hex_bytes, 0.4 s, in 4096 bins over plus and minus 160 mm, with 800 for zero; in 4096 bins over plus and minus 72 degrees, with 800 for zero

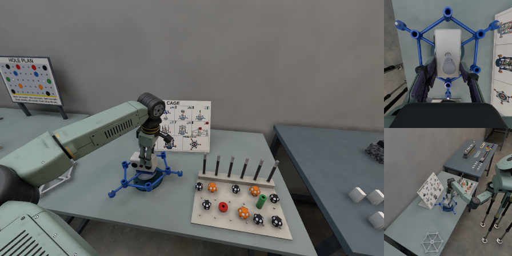R -184 435 438, -21 98 4, 17 -1 99, 52. Base. Camera 580, 0 55 83, 100 0 0

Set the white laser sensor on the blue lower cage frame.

7EB80385E8037F9800A66800800800
